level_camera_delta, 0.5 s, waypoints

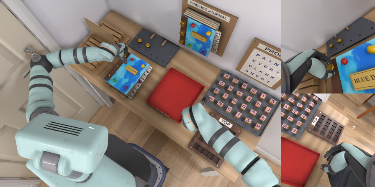R 70 861 227, -39 71 59, 39 70 -59, 19, tips 12 24 104, 20 55 105, 5 56 105. L -207 964 595, 1 100 -1, -26 -1 -97, 16, tips 13 -26 104, 20 -54 105, 5 -54 104. Base. Camera 1029, -12 92 36, 99 12 0

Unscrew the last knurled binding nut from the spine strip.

R500500500500500500501t500500500i500501500m500500500 L501499501501446501502t500502500i500498500m500499500 B500500500
